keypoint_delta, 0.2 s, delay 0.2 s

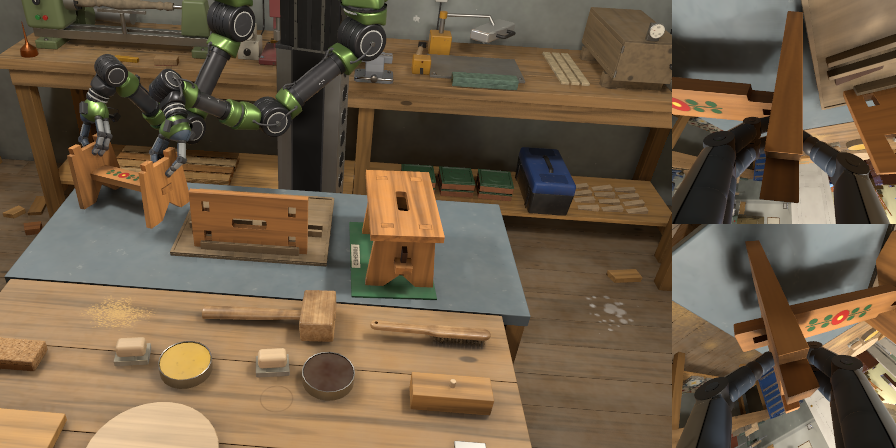R -658 863 1579, 7 77 -64, 86 -37 -35, 12, tips 0 -17 144, 12 11 146, -12 13 146. L -429 850 1458, -23 82 -53, 87 -6 -48, 11, tips 0 14 144, 12 -14 147, -12 -14 146. Base. Camera 1882, 2 57 82, 100 -4 0

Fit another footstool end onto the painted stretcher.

R499500500512496495492504503t500525489i500476487m500475487 L472503515491500505511499494t500475487i500526488m500524487 B500500500
